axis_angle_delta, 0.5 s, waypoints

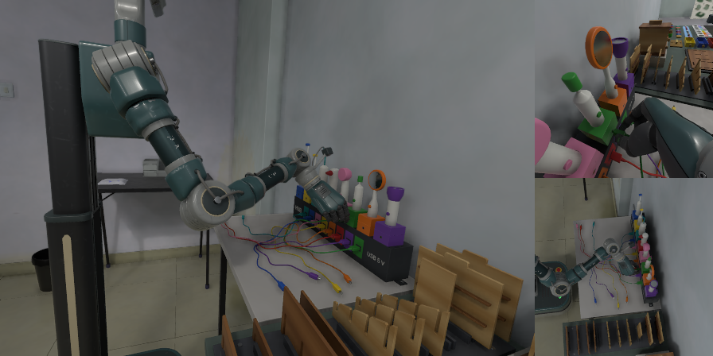R 639 -206 117, 60 16 -78, 8 -99 -14, 0, tips 16 37 124, 16 57 125, 7 45 63, -10 43 56, -22 42 51. Base. Camera 154 -820 355, 35 92 -17, 94 -34 6

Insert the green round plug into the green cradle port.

position: 1.1 0.6 -0.1; rotation: -0.05 -0.57 -0.82 3.3; thumb: 0.3 2.9 -1.3; index: 0.5 -2.8 -1.4; middle: 0.0 0.0 0.0; ring: 0.0 0.0 0.0; little: 0.0 0.0 0.0
base: 0.0 0.0 0.0
